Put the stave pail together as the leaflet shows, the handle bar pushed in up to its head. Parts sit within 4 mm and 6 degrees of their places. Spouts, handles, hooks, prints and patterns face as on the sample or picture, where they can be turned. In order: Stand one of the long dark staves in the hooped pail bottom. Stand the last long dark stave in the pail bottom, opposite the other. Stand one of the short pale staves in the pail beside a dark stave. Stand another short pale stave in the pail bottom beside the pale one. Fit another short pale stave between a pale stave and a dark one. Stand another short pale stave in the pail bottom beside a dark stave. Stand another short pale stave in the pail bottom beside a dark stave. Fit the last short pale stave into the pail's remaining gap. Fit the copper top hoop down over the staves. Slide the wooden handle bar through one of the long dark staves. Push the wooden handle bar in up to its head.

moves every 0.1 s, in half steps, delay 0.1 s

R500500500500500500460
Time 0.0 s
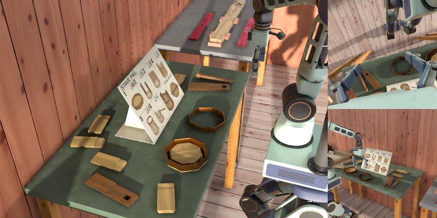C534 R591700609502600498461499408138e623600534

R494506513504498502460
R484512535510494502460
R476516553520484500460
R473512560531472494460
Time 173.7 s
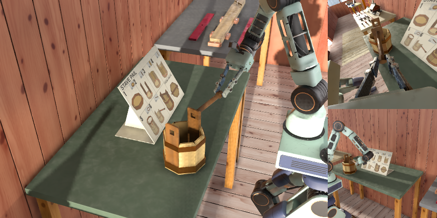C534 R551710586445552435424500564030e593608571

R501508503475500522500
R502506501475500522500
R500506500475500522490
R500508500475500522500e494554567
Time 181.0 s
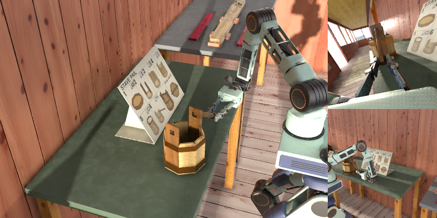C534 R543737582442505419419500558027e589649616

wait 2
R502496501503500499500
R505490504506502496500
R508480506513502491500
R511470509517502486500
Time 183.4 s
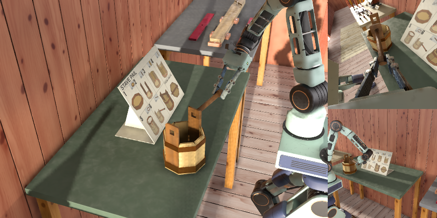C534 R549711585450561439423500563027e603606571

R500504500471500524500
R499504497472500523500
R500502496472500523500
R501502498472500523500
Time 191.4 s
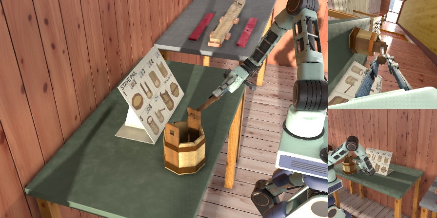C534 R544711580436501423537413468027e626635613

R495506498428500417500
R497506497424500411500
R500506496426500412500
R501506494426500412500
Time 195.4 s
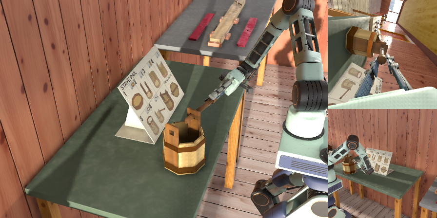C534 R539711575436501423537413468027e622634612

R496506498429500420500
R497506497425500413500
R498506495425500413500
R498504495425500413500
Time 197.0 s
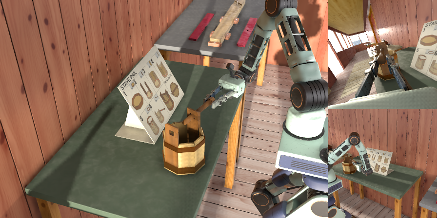C534 R539714572436500423423501564027e604631608

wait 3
R498500499531500538500
R496502500563500575500
R493500501574500588500
R493496501576500589500
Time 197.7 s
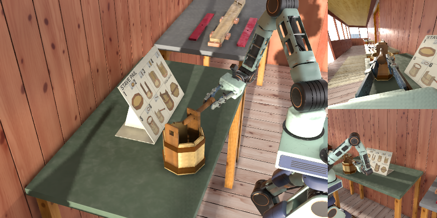C534 R538714572436500423428466560027e606631609

R493494501576502589500
R496494500575502591500
R496494498575500591500e537506510
R496492498576500589500
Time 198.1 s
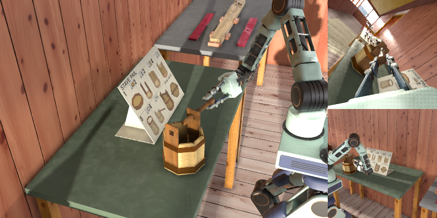C534 R537713572436500423474406521027e612632611

R499492497575500591500
R499494497564500577500
R499498497510502516500
R496502498455502449500
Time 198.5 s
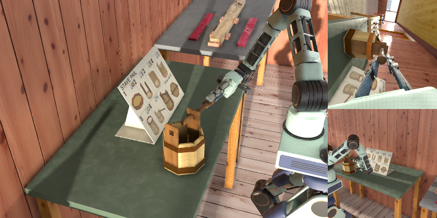C534 R537712572436501423536412469027e620634612

R495506498430500418500
R497508497424500411500
R500506496424500411500
R500506496424500411500
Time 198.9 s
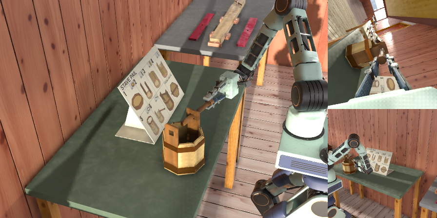C534 R536713571436500423487401511027e613632611

R501506494424500411500
R501506492424500411500
R501504492424500411500
R504502491424500411500
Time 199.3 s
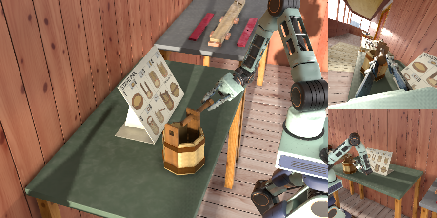C534 R536714570436500423434450556027e606631609

R504500491426498412500
R503498493426498412500
R501496494426498412500e481490485
R501496494425500409500
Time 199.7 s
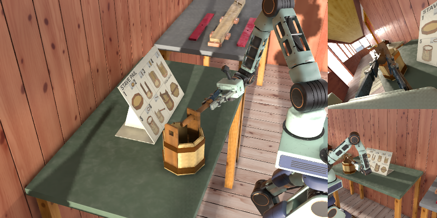C534 R537714569436500423428535560027e600630606

R501496494426500412500
R501494494424500411500
R500492496424500411500
R498492495424500411500
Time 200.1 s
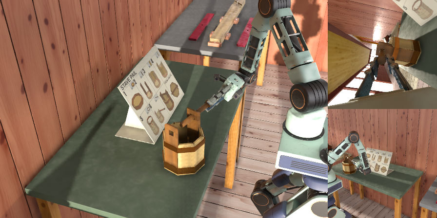C534 R537713568436500423475595521027e596628603

R497492497426500412500
R496494498433500424500
R496498498485500484500
R499504497542500552500
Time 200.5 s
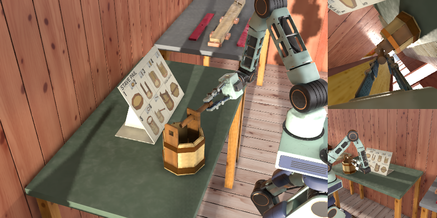C534 R537712567436501423537588470027e592627599

R500506496570500584500
R497506497573498590500
R496506498575498591500e522506519
R496506498575500591500
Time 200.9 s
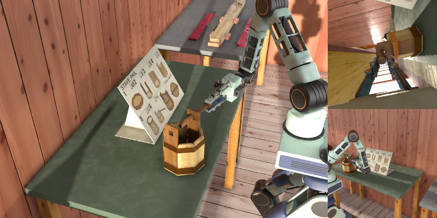C534 R537713566436500424497600503027e594628601

R496506500575500591500
R493506501576500589500
R493504501576500589500
R493502501575500591500
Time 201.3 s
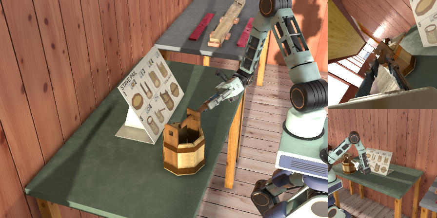C534 R535714566436500423434551555027e598629605

R492500503574500588500
R492498503574500588500
R492498503576502589500
R492496503576502589500
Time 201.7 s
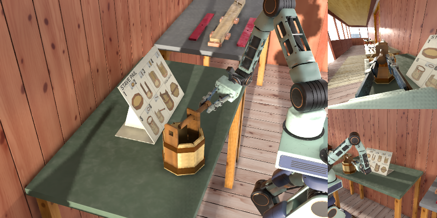C534 R534714567437500423427466559027e603631607

R495494502576500589500
R496494500575500591500
R496494498575500591500e534508513
R496492498574500588500
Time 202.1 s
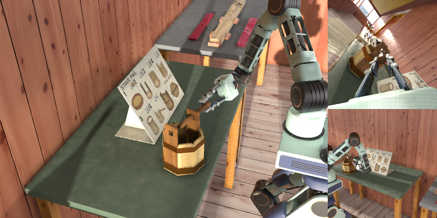C534 R533713567436501423467410527027e608631609

R499492497574500588500
R500494496564500577500
R499498497510500516500
R496504498456500452500
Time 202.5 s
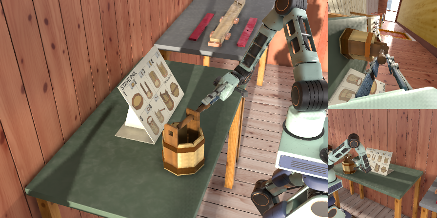C534 R532712566436501423536412469027e615633611

R495506498431500420500
R497506497426502412500
R500506496426502412500
R500506496426500412500
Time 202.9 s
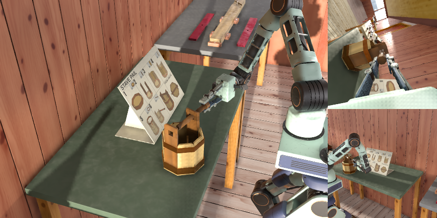C534 R532713566436500423488401510027e609632610

R501506494425500413500
R501506492426500412500
R501504492426500412500
R503502493426500412500
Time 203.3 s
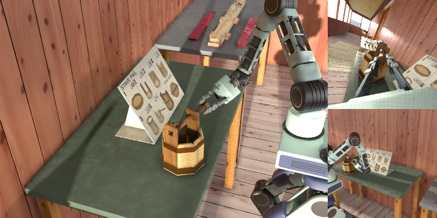C534 R532714565436500423435448555027e603631608

R504500491426500412500
R503500493436498423500
R498500495486498483500
R494500499534500542500
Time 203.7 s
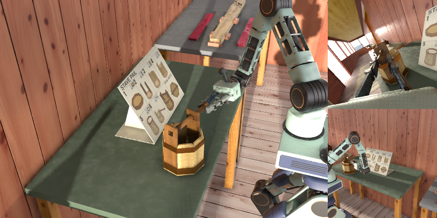C534 R533714563436500423426528562027e598630605

R495500502536500542500
R499500502
hold
hold
